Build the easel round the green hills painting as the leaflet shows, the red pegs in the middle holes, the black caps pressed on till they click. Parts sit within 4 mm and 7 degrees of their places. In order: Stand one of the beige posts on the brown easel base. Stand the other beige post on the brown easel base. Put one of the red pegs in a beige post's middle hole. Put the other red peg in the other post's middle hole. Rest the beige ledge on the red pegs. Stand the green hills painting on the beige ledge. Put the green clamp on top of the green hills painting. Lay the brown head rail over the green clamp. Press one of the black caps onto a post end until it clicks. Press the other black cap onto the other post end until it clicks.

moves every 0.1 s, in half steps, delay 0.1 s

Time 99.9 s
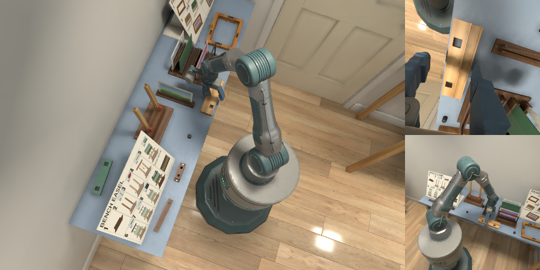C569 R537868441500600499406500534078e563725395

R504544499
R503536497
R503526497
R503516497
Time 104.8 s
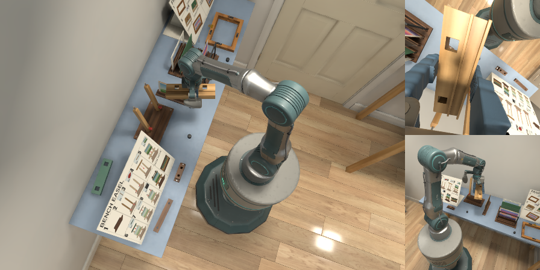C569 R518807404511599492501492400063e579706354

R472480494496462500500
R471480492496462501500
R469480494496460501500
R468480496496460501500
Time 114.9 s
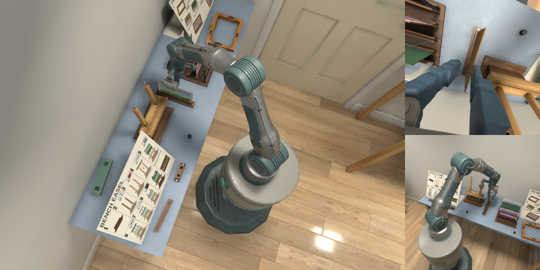C569 R499839440498600494466493406026e554723385

R495540487
R496554484
R496554489
R499548492
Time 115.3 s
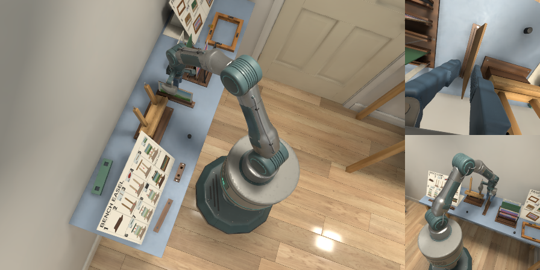C569 R497848438497600494466493406026e552725386

R501536496
R502522499
R503512501501500502483
R503504503
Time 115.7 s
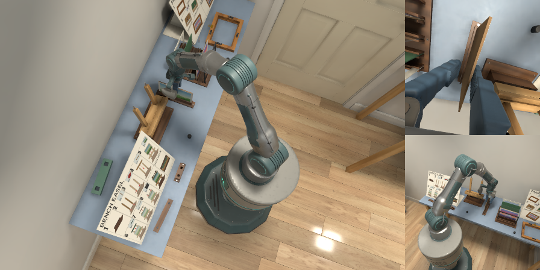C569 R497856437497600494466493406026e549728389

hold
hold
hold
R502496499500500500492
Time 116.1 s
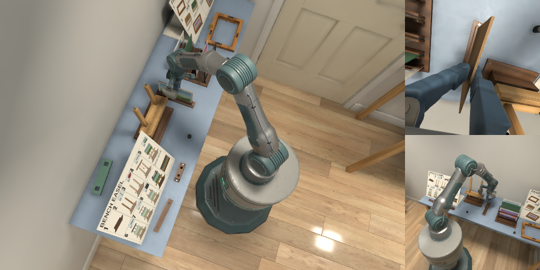C569 R497856438497600494466493406008e549728389

hold
hold
R501498496500500500500
hold
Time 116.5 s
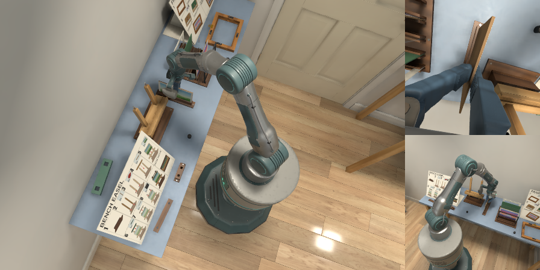C569 R497856438497600495466494406004e549728389

hold
R503482497
R503466497
R503450497
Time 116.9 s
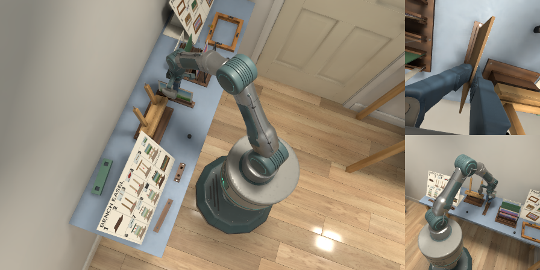C569 R498854438497600495466495406003e549728389

R504442499498498501500
R508424497498490501500
R511404496497480499500
R518394490497470499500
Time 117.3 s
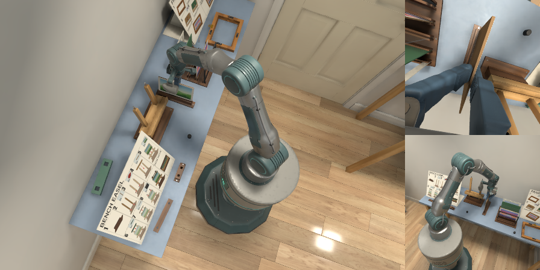C569 R498839438497600494473494404003e555722384

R522394483497464497500
R523398476497460497500
R522406470497460496500
R519418458498460496500
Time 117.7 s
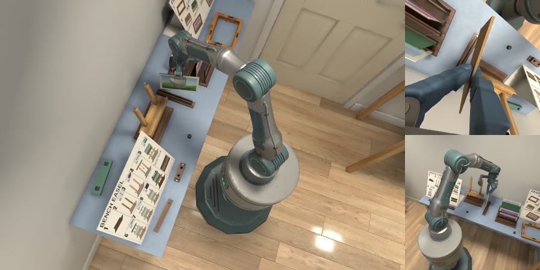C569 R502822435500600493495493400003e560717378

R515430448498460496500
R506450430496460496500
R493474416496460498500
R475500409496460497500
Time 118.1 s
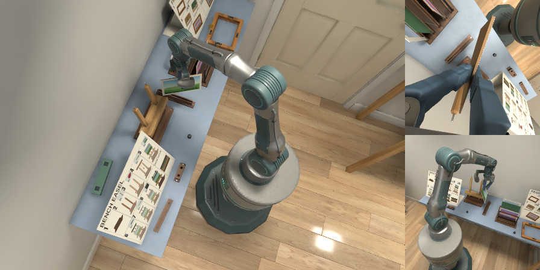C569 R504810424504600492523491403003e566712369

R462518413497460497500
R455524431494460498500
R452522451495460498500
R451514468494460499500
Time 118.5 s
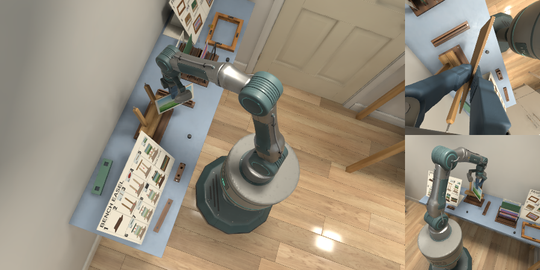C569 R496813408509599491549488413003e563711364

R454508476497460498500
R455504484496460499500
R455502488496460499500
R455502492496462499500
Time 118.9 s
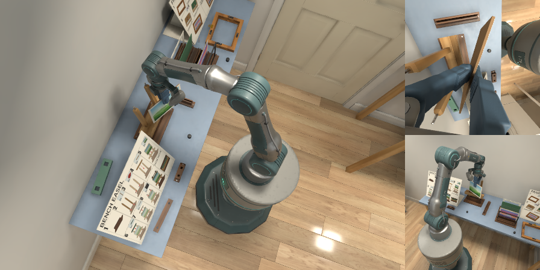C569 R485816404514599491573484434003e553716366

R452502495496462498500
R451506495495460497500
R450514498495462496500
R453524499496468498500
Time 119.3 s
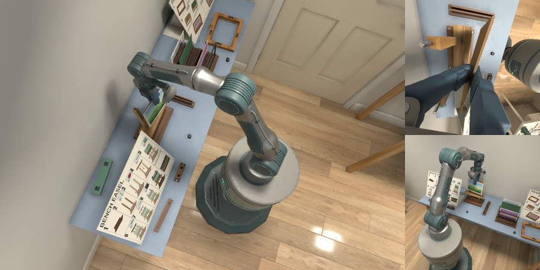C569 R476817403518598492586480454003e545720367

R461528501497476499500
R479520502498486501500
R494506500
hold
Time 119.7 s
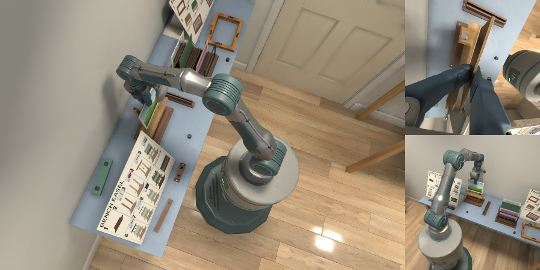C569 R469822404520598492592478467003e537726369

hold
hold
R494506500
R488516502
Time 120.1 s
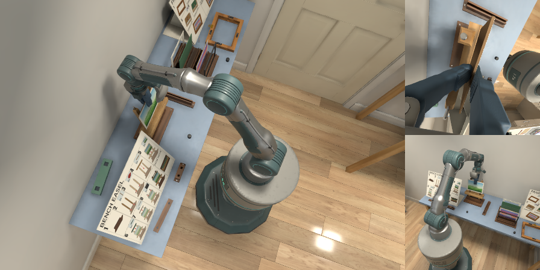C569 R469822404520598492592479467003e537726370

R490522501502500499500
R496520499
R503516497
R506512498
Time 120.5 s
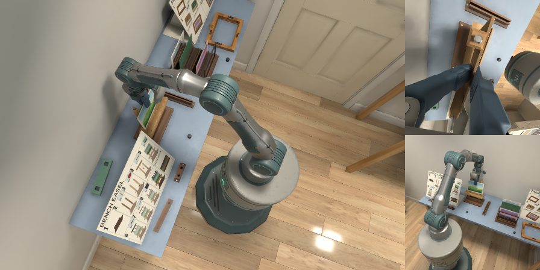C569 R467826404520598493592478467003e534728370

R504506499
hold
hold
R501496497501500502510
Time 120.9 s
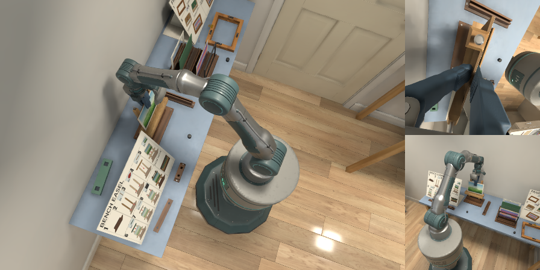C569 R467828404520598493592478467003e534729371

hold
hold
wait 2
R504498499
R506496498
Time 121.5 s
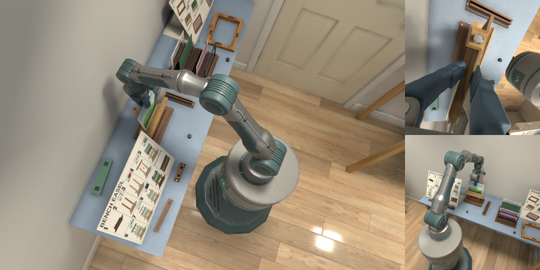C569 R467828404520598493592479467016e534728370

R504482499
R499468498
R494456500
R492452501500502500491
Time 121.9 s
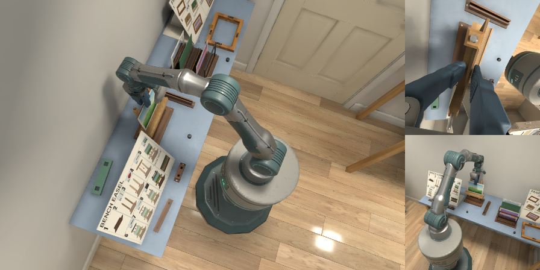C569 R467824405520598493592479467016e535728370

R489446504503510501500
R485442505505518502500
R485452506506528504500
R486468504507534506500
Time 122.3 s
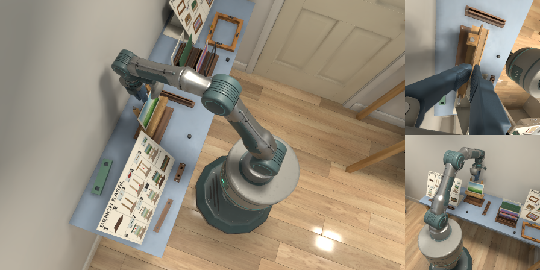C569 R464814406518598494589481459004e536727370

R487476504508538507500
R484468505508538507500
R483446507507538507500
R481430507506534508500
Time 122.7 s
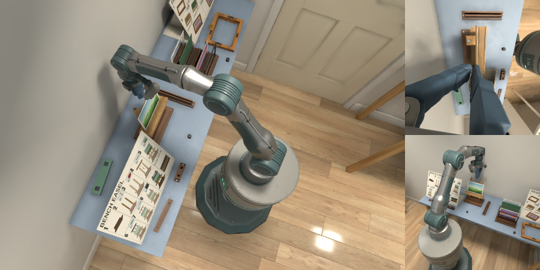C569 R461808407512599495576487436004e537726369

R487444506505522506500
hold
hold
hold
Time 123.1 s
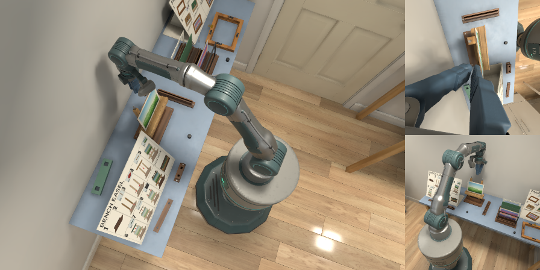C569 R458800408509600497567491426004e538725369

hold
B501503500
B505511500
B510523500
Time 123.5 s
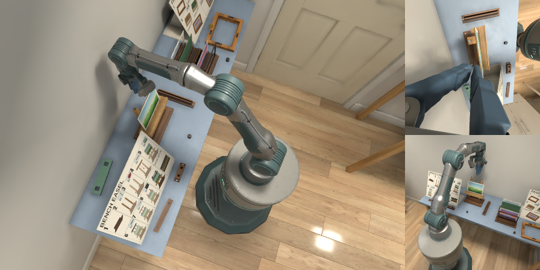C569 R458800408509600496567491427004e538725369

R500496492500500500500 B515536500
B519547500
B522556500
B524561500
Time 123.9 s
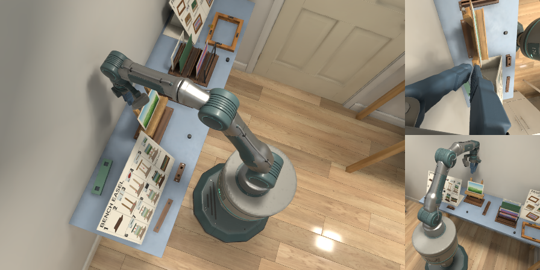C569 R452800392509600496567491427004e533725355

B525563500
B525562500
B524558499
B521552499
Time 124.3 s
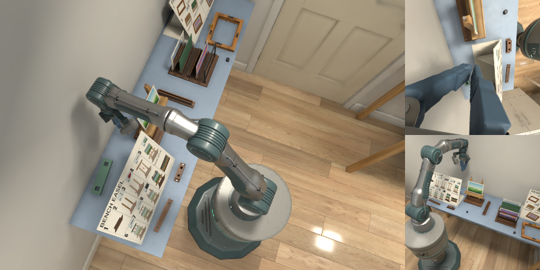C569 R444800367509600496567491427004e524725331

B517543500
B512531501
B507518500
hold
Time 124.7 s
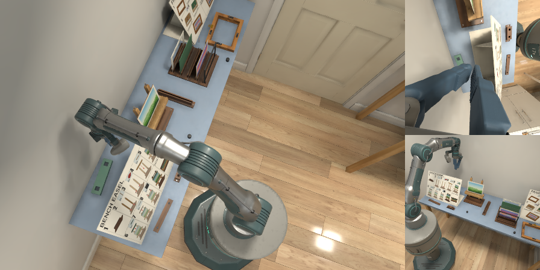C569 R438800350509600496567491427004e518725313

hold
hold
hold
hold
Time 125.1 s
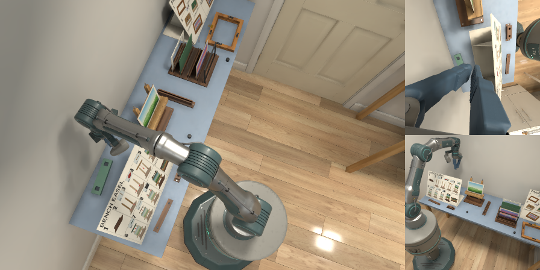C569 R438800350509600496567491426004e518725311

hold
hold
R508510491503512503500
R514522488503526506500
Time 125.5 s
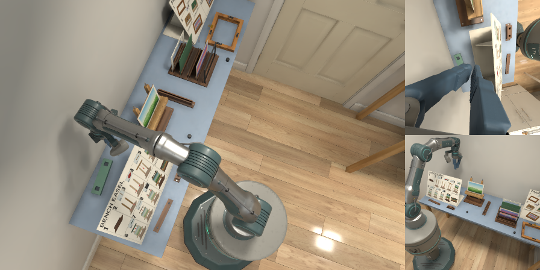C569 R438800350509600496567491426004e518725311

R518526489503534508500
R517524498504536508500
R512522503504536508500
R508524507503538507500
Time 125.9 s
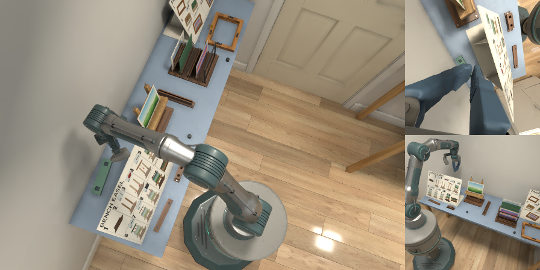C569 R441806349503600498545497411004e523721309

R502528510503538508500
R497534512502538510500
R489544513503536510500
R479554515502536509500
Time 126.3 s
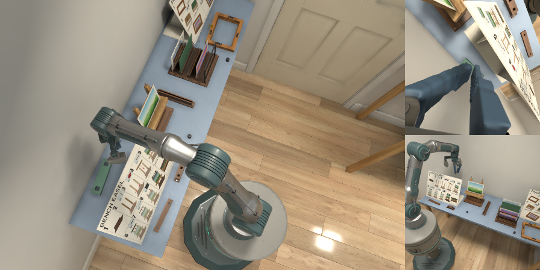C569 R440814352497600500520500402004e523721310

R468570516500536508500
R461580517501536508500
R457590515501532508500
R456594511502528508500
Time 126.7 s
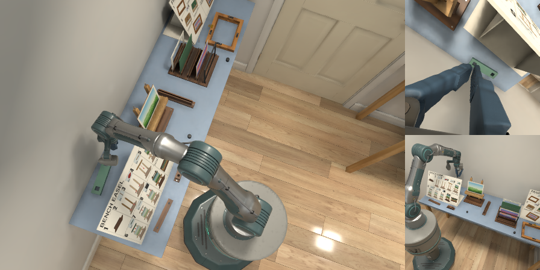C569 R434827355493600501498501400004e518726313

R456596510500524508500
R458596508501522508500
R464596505501518508500
R470592501501514506500
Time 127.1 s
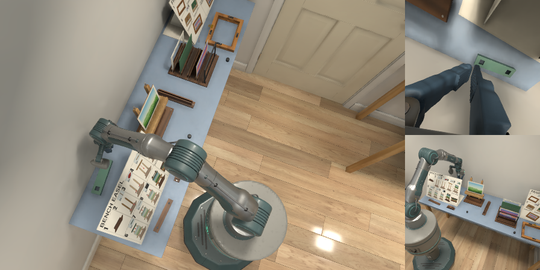C569 R425847357489599503481501402004e508736317

R479578498499510504500
R487560499499506504500
R495532497
hold
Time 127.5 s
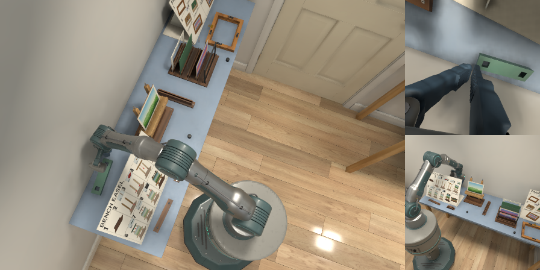C569 R421863358487599503475500403004e501745320

R501498498
hold
hold
R503520503
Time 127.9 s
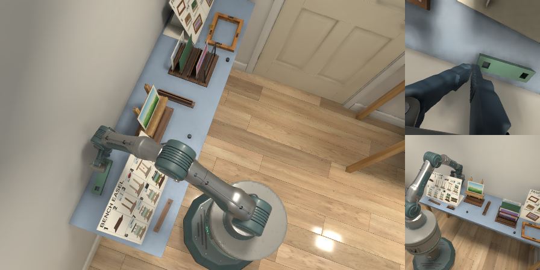C569 R421863357486599503475500403004e500745320

R504542507502500500500
R504558507
R503554505
R504544501
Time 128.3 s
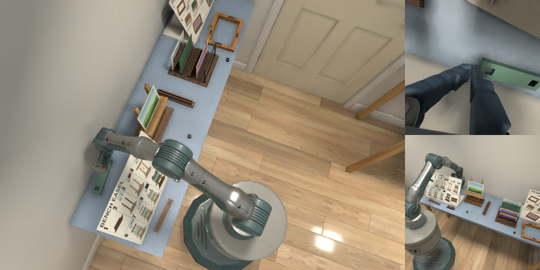C569 R421872359487599504475500403004e498749322

R504532499
R500514494
R499504490
R498496486
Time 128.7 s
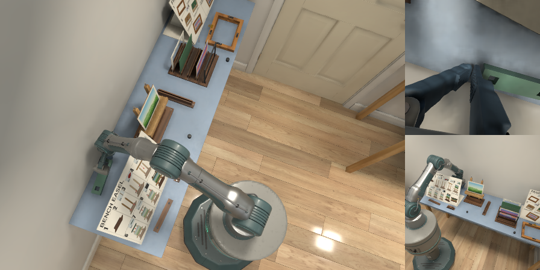C569 R421878359487599504475500403004e496753323

R498496486
R498496484
R497498480
R495498470
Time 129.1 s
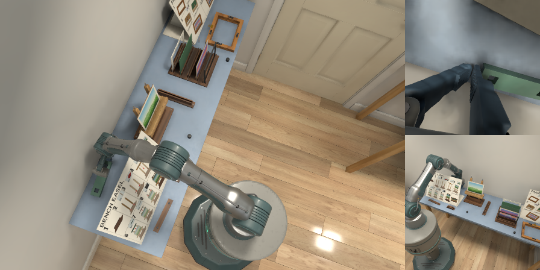C569 R420878356487599504475500403004e495753322

R490496461
R489496449
R486496437
R485498432
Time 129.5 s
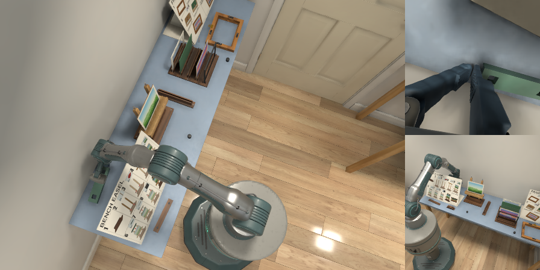C569 R418878348487599504475501403004e494752318

R484498430
R484496430
R484496430
R484496428
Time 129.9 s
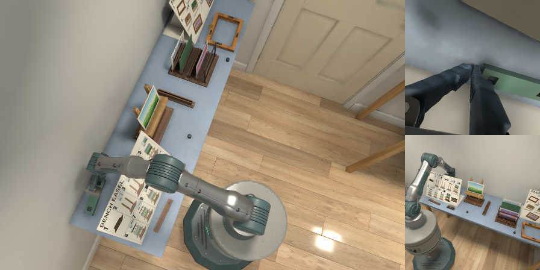C569 R415878334487599504475501403004e492751310

R484498428
R484496428
R484498430
R486498436
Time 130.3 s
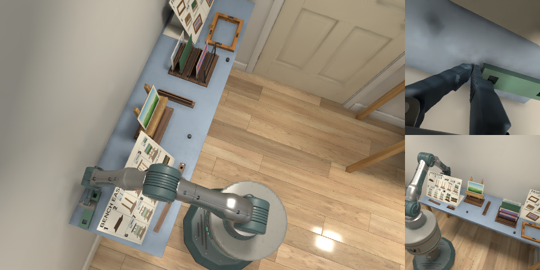C569 R411878320487599504475501403004e490751303

R488498443
R491496457
R494496468
hold
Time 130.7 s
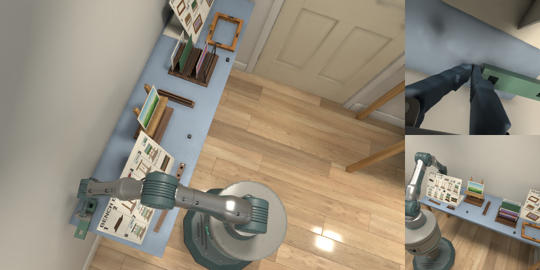C569 R408878310487599504475501403004e489752296

R500498500
hold
hold
hold
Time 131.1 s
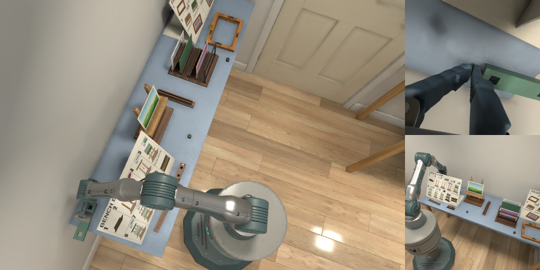C569 R408878309487599504475501403004e488752296

R504482501
R505466503
R503450505
R503444503500498500540
R502426501501490498540
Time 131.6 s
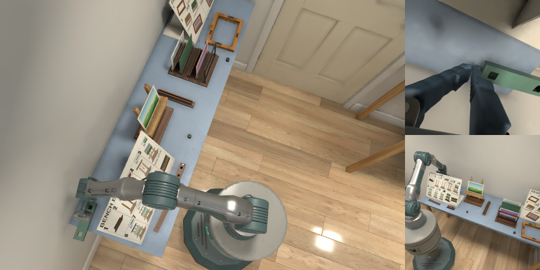C569 R408873310487599504475501403004e491749296

R504406499504482493540
R505390495508474490540
R508386490510468488527
R512386486512466486500
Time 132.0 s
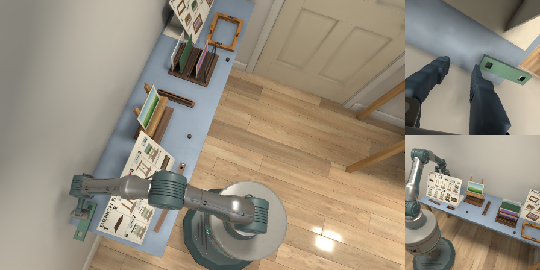C569 R409856310489599505486504401050e496741295

R517386485511466485500
R520386482512466484500
R523386477511466483500
R525388471512466483500
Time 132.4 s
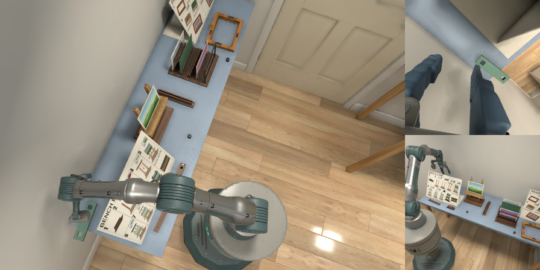C569 R411834307497599511510511401060e502734291

R526392464511466482500
R526402451513466480500
R525418438512466481500
R516446425513468481500
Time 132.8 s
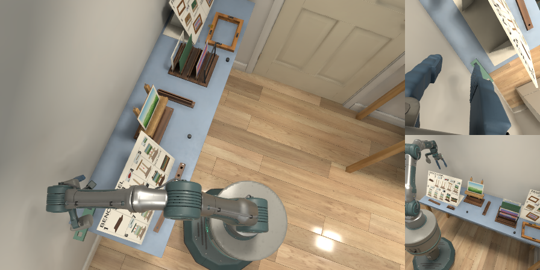C569 R416812300505598519535516408060e506729285

R508474421515468480500
R494514423515468479500
R484540431516468479500
R480564446516470479500
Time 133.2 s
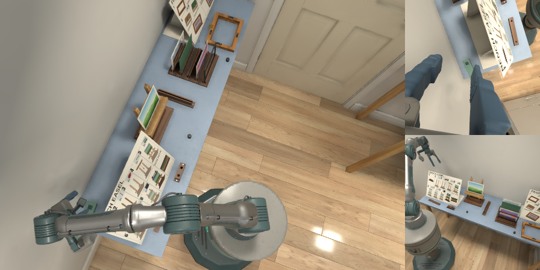C569 R417806285511595530557519420060e504732276

R478572459516470482500
R477582471515470481500
R478584477515468481500
R479590484517468480500
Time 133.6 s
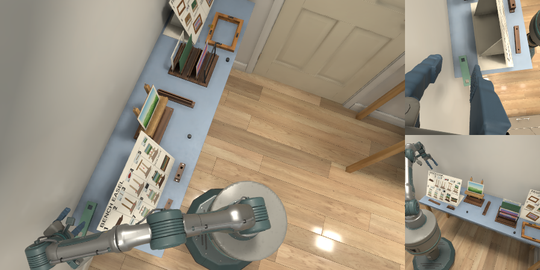C569 R412820276516589544575517436060e494745267

R481590490517470480500
R484594492517470479500
R486598497515472480500
R489600502514472480500
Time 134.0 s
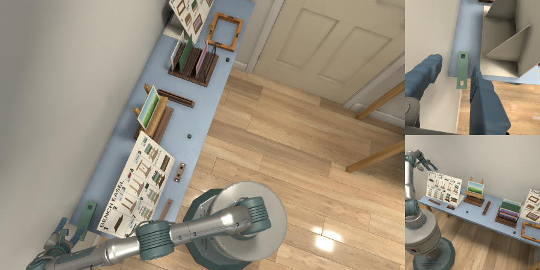C569 R408839273518580557589511456060e485762260

R494598505512474480500
R498582510511480484500
R502564512507486491500
R503534510
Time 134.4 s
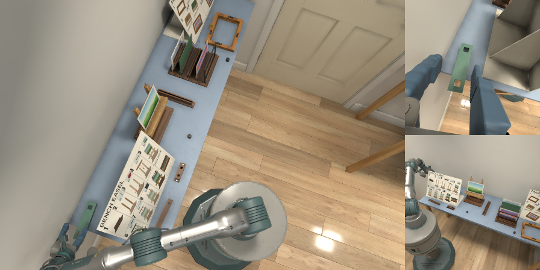C569 R406859274518572567596501472060e480778256

hold
hold
R502496501500500500500
hold
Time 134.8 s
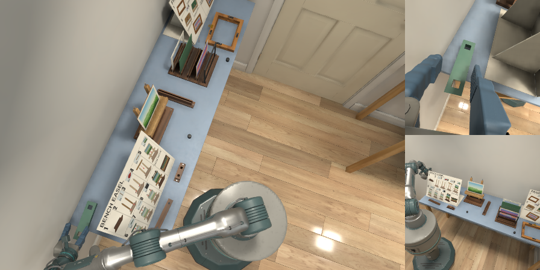C569 R406863275517571569597500475060e479780255

hold
R502516510500502500500
R502536516500504500500
R504550522
